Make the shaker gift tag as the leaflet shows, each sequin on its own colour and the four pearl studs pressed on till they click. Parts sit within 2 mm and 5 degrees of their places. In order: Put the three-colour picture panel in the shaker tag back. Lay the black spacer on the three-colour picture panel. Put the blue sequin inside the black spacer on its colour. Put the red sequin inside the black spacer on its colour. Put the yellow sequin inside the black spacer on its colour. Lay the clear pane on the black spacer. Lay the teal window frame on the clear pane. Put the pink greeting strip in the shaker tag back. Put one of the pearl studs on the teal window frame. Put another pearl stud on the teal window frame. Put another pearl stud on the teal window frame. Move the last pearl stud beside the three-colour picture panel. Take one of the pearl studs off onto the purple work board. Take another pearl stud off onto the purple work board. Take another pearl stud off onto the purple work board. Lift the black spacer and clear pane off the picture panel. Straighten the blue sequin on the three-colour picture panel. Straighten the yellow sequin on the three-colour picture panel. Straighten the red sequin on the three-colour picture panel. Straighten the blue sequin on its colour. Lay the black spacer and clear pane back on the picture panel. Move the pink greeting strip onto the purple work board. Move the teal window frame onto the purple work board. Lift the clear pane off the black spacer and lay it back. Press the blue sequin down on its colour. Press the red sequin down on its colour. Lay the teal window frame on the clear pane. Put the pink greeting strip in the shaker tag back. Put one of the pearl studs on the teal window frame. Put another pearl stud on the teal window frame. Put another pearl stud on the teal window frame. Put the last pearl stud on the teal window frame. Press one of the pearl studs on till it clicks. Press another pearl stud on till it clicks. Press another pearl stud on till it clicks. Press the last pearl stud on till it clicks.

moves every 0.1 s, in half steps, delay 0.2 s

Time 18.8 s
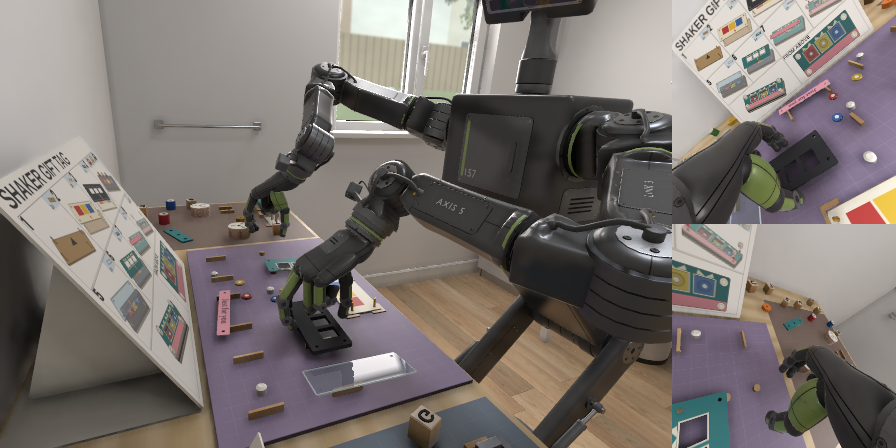C518 R464569457501600501407501536058t515510624i524583625m506584625r490540566l479539560e493490518 L496577379498600499592502539067t515494625i524412625m506412625r490460566l478461559e570534331

L503504500t500488500i500512500m500512500
Lt500488500i500512500m500512500
Lt500501500i500499500m500505500
Lt500493499i500501499m500501499r500500499
Lt501485499i499504500m500503499r500500497l501500497
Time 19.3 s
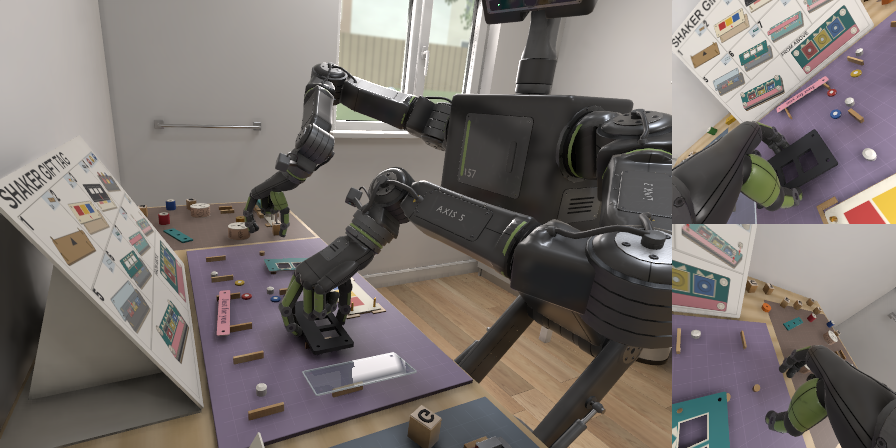C518 R464569457501600501407501536058t515510624i524583625m506584625r490540566l479539560e493490518 L496579379498600499592502539056t515490625i524420626m506419626r490460566l478461559e570535331

Lt501480498i499508499m500506498
Lt501483498m500508498r500500497
L500496500t501482498i499511499m500510498r500500497l501500498
L500494500l500500498
L501492501r500500497l500500498
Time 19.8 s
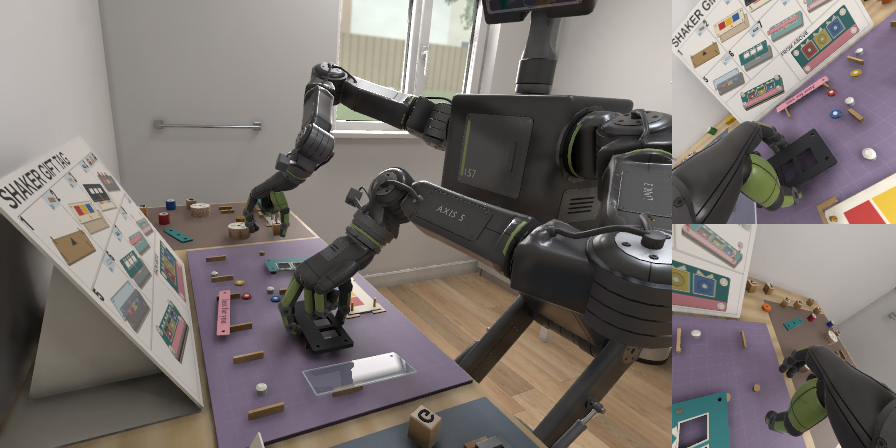C518 R464569457501600501407501536058t515510624i524583625m506584625r490540566l479539560e493490518 L496579379498600498592502539055t515488624i523418625m506418625r490460563l479461556e570535331

L503492500r500500497l500500498
L503490500
L503488500r500499497l500499498
L501486501
L501480501
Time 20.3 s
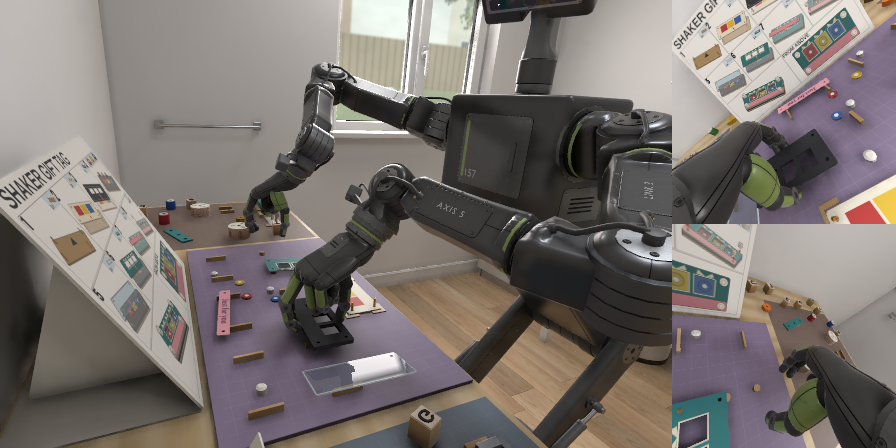C518 R464569457501600501407501536058t515510624i524583625m506584625r490540566l479539560e493490518 L496577379498600498592502539055t515489625i523419625m506419625r491460559l479461553e570535331

L501476501500502500500i500509499r499499499l500499499
L503478503500510500500
L506482506500520500500
L510484513499540499500r500498499l500499499e518482484
L511486520499560499500e527478479
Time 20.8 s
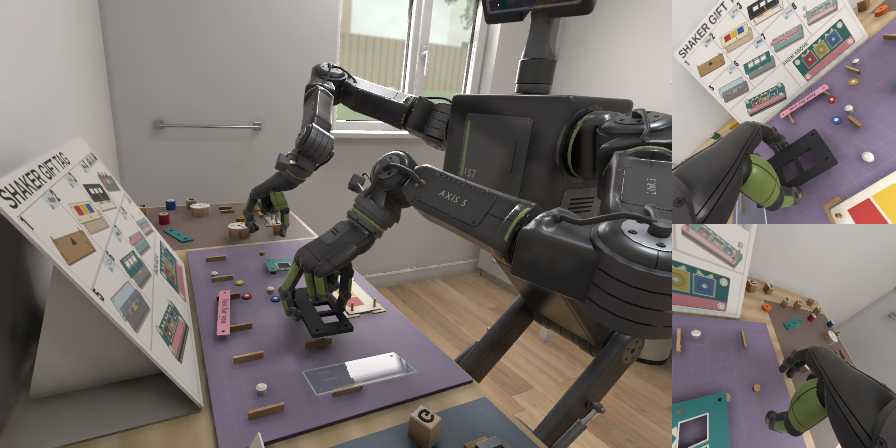C518 R464569457501600501407501536058t515510624i524583625m506584625r490540566l479539560e493490518 L496573380498600499594502535055t515489625i524419625m506419625r490458556l478459551e570533331

L513490524500570500500e530480479
L514494525501572499500
L514494525501572499500
L513494524500572500500
L513498524500574500500
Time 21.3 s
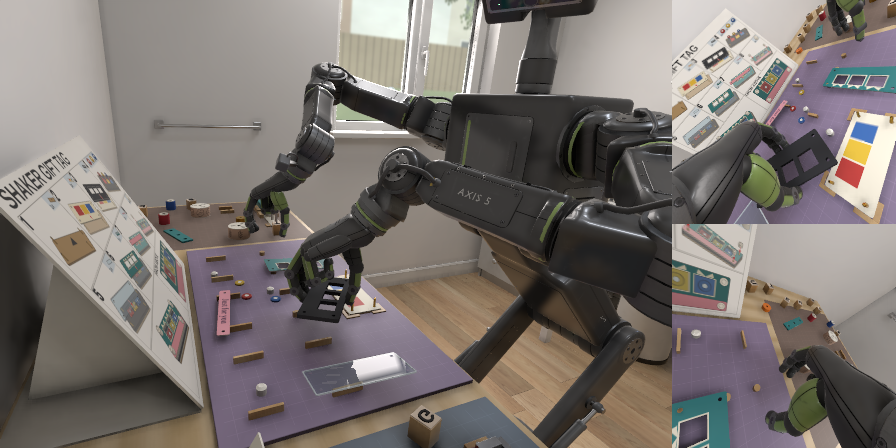C518 R464569457501600501407501536058t515510624i524583625m506584625r490540566l479539560e493490518 L499571386499600499598501478055t515489625i524419625m506419625r490457556l478458551e576528326

L513498524500574500500
L513498527500574500500
L513498527500576500500
L514498525500574500500
L514498525500574500500
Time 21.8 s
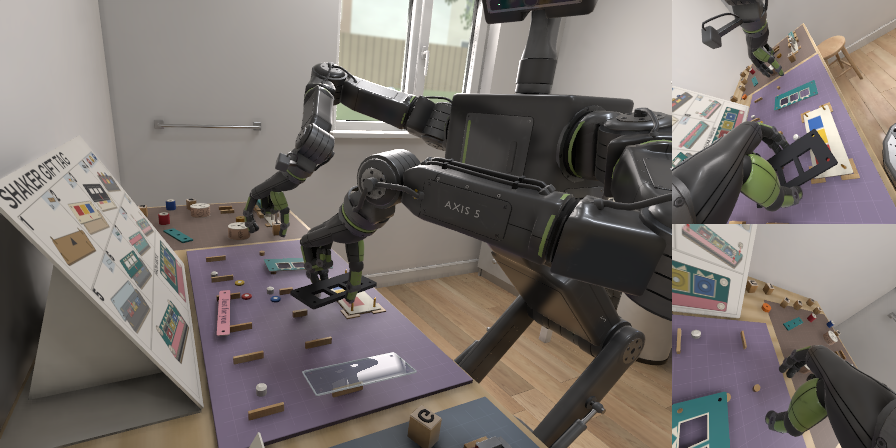C518 R464569457501600501407501536058t515510624i524583625m506584625r490540566l479539560e493490518 L502570392499600499562500422055t515489625i524419625m506419625r490457556l478458551e575527326

L514498525499574499500
L514498525499574499500e448500536
L513498524500574500500e448496539
L513498524500574500500
L514498525500574500500
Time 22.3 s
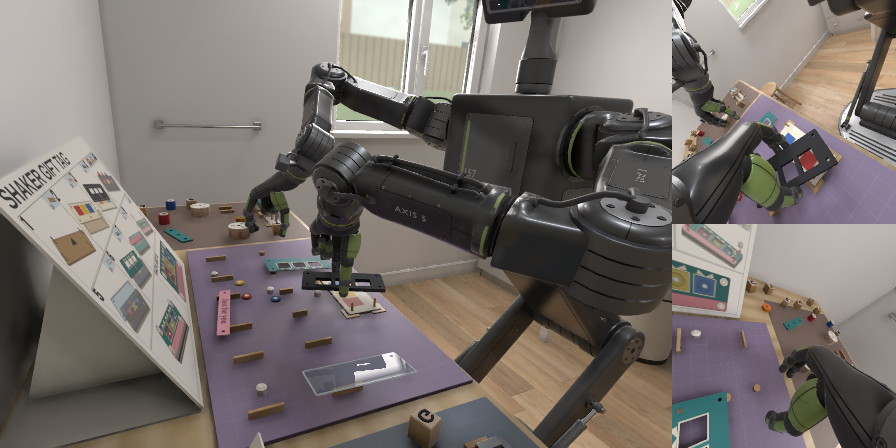C518 R464569457501600501407501536058t515510624i524583625m506584625r490540566l479539560e493490518 L505570399500600499499499400055t515489625i524419625m506419625r490457556l478458551e564529333

L514498525500574500500
L513500524500574500500
L513502524500572500500e451488556
L513502524500572500500e457478553
L511504523500566500500e461468548
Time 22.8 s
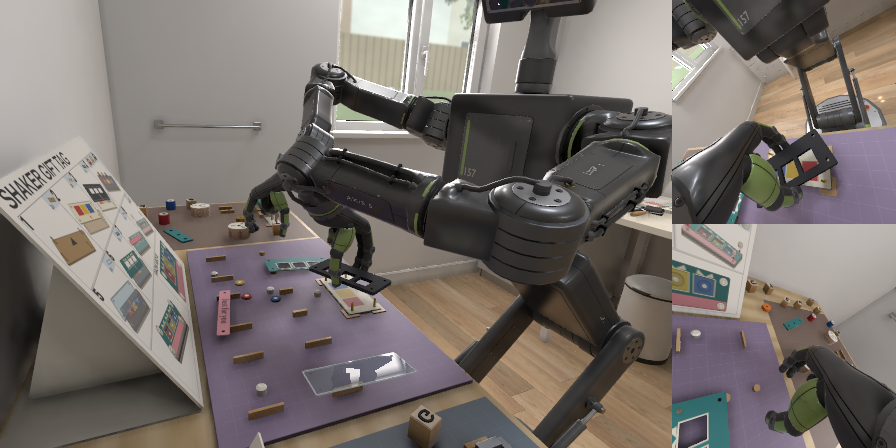C518 R464569457501600501407501536058t515510624i524583625m506584625r490540566l479539560e493489518 L508571406500600500436500424055t515489625i524419625m506419625r490457556l478458551e551528346

L510506518500550500500e473472536
L507506510500530500500e483478523
L506508503500514500500e492488511
L504508499
L501506499
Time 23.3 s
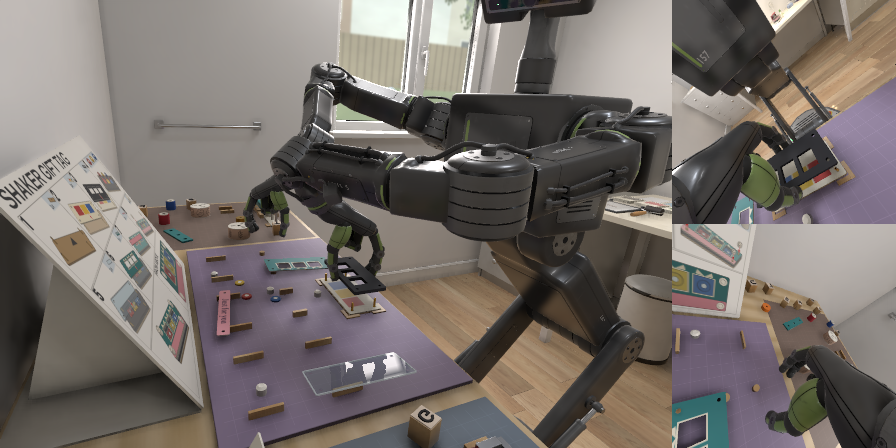C518 R464569458501600501407501536058t515510624i524583625m506584625r490540566l479539560e493489518 L510572410500600500408500460055t515489625i524419625m506419625r490457556l478458551e542522357

hold
L503500500
hold
hold
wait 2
Rt500499500i499501500m500499500
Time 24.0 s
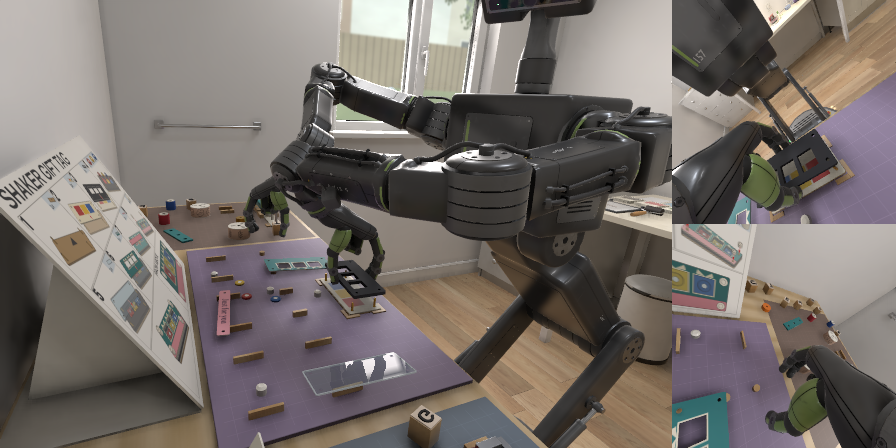C518 R464569458501600501407501536058t515510624i524583625m506584625r490540566l479539560e493489518 L510574410501600500408501460055t515489625i524419625m506419625r490457556l478458551e542522357

Rt500495501i498507501m499488496
Rt500487501i495515501m498470480
Rt500481499i494518499m499464462
Rt500483498i493514497m501474459
hold
Ri498503499
Rm500500494
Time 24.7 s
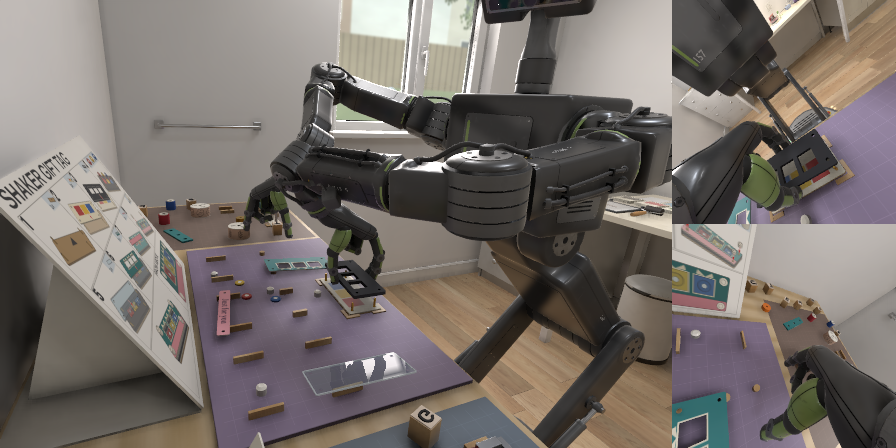C518 R464569458501600501407501536067t515492624i517602625m505546589r490540566l479539560e493489518 L510574410501600500408501460055t515489625i524419625m506419625r490457556l478458551e542522357

hold
Rt500507501i500497501
Rt500516501i500489502 L497498500497500500500
R501500499t500515499i500489501 L491500497496498499500
R503502500t500512495i500487497 L491506497
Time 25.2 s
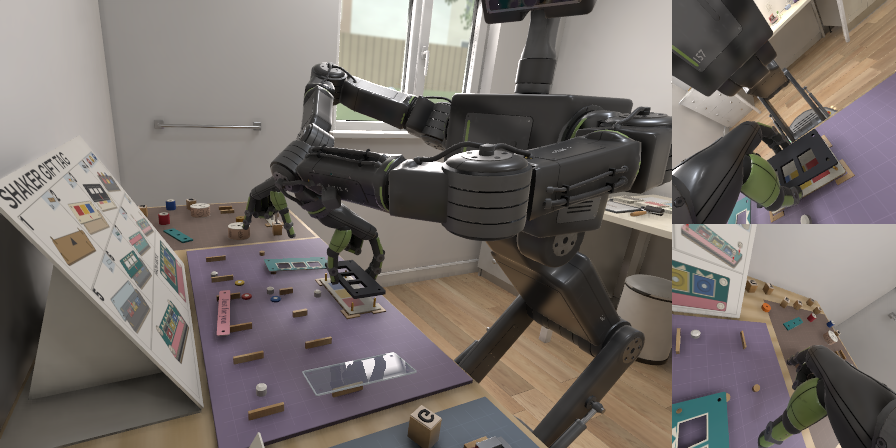C518 R464569458501600501407501536070t515489623i515605624m506543575r490540566l479539560e493489518 L510574410501600500408501460055t515489625i524419625m506419625r490457556l478458551e542522357

R503504500t501511488i500489491 L497512497
R503502500t501511485i501486483 L501512499
R501502499t501511488i501489486 L503510500
Rt501512493i501490492 L503508500
Ri501493498 L503506500
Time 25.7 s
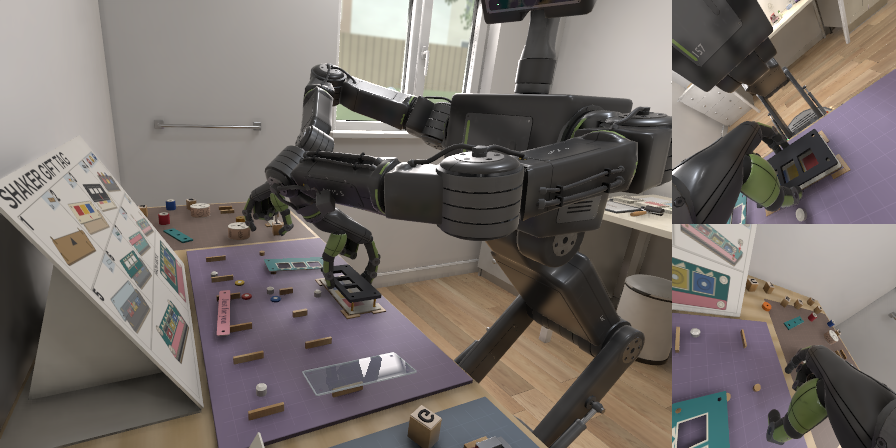C518 R464570458501600501407501536035t516513613i516582616m506543575r490540566l479539560e493490518 L508576410501600498409501459055t515489625i524419625m506419625r490457556l478458551e541523359

Rt500502499i501496499m500500499r500500499l500500499
Rt499498500i500497500r500500499l500501500
Rt500499500i500497500r499500500l500500501
Rt500501500r500500501l500500501
Rt500500499
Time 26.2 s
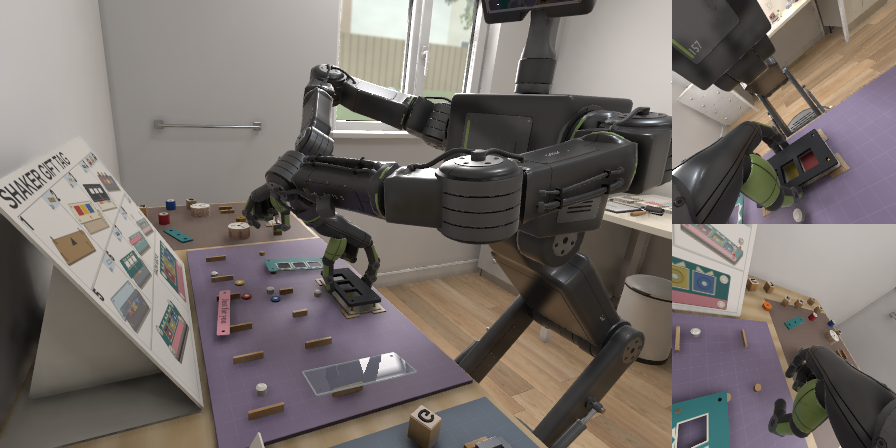C518 R464571458501600501407501536020t517522607i517571608m506543574r490540566l479539559e493490518 L508578410501600498409500459055t515489625i524419625m506419625r490457556l478458551e541524359

Rt500504499i500496499m500500499r500500499l500500499
Rt500501500i500499500m500500501r500500499
R504498499t500503500i500497499m500500499r500500498
Ri500501500m500500501r500500501
Rr500500501
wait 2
L503504500
L503508500
L503508500
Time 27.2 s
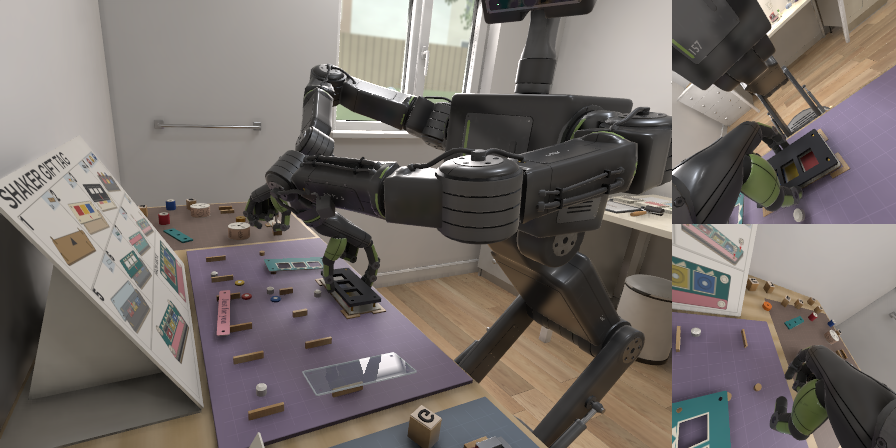C518 R464571457501600501407501536015t517526606i517568607m506543574r490540566l478539559e493490518 L508578410501600498409500459055t515489625i524419625m506419625r490457556l478458551e541524359

L501508499
L501506499
Lt501486498i499507499m499507499
L504500499t500495500i500502500m500502500
Lt500501500i500499500m500499500
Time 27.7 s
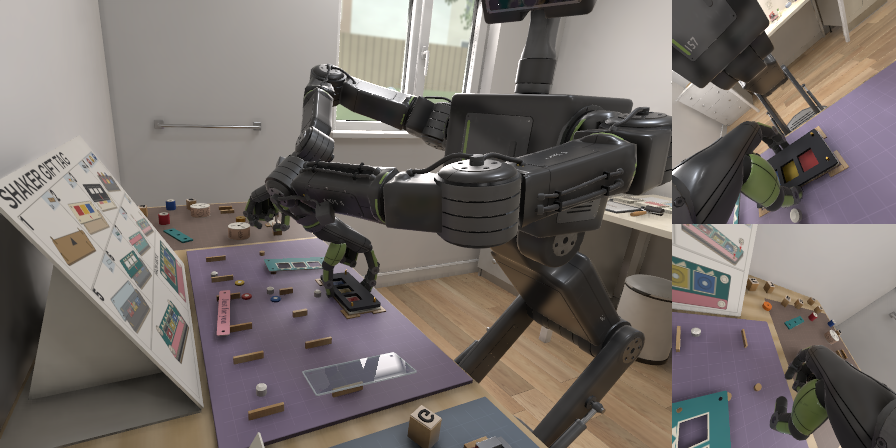C518 R464571457501600501407501536015t517526606i517568607m506543574r490540566l478539559e493490518 L508580410501600498409501459055t516489625i524419625m506419625r490457556l478458551e541525360

Lt500503500i500497500m500497500
Lt500504500i500495500m500495500
hold
Li500498500
Lt500502500
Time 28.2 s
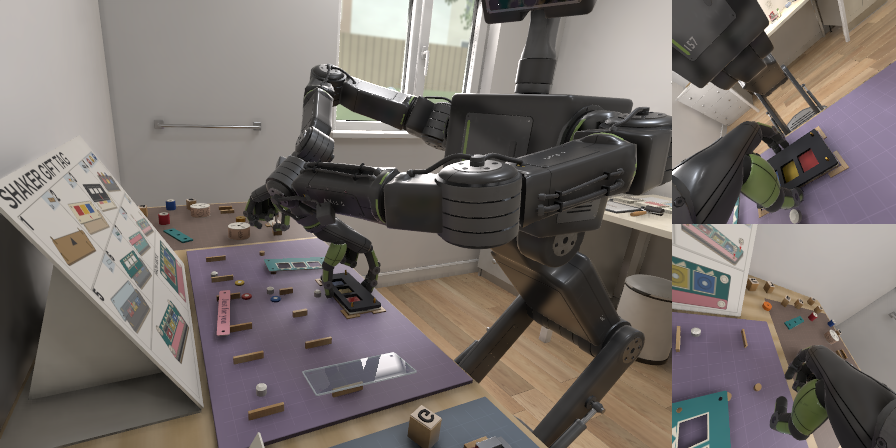C518 R464571457501600501407501536015t517526606i517568607m506543574r490540566l478539559e493490518 L509580410501600498409500459061t515492624i524416625m506416625r490457556l478458551e541525359

L501498499m501498500
L501496499t500502500
L501490499
L503484500t500499500m499500500r500502502l500501502
L503480500m499501500r500501504l500501503
L503474500r500502507l501502506
